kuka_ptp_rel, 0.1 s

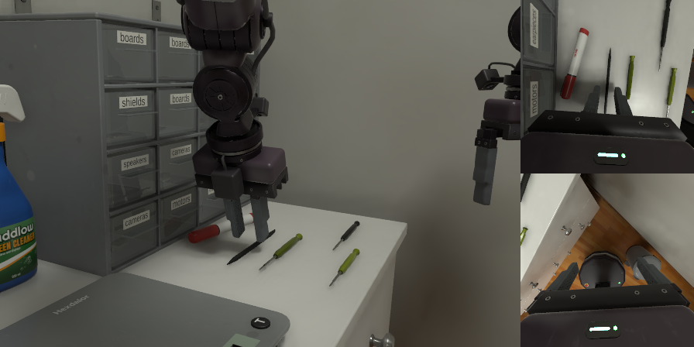R joints 14 -9 -7 91 -24 -108 32, 504 -99 98, 0 0 -100, 0 -100 0, 110. L joints 75 35 -105 59 -44 7 72, 631 233 32, 24 -24 -94, -71 -71 0, 26. Torso joints 804. Camera 39 433 247, 92 -33 -21, -33 -94 3

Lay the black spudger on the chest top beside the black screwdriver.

L: PTP_REL {A1 -0.51, A2 -0.40, A3 -0.03, A4 -0.74, A5 0.40, A6 0.11, A7 -0.23}
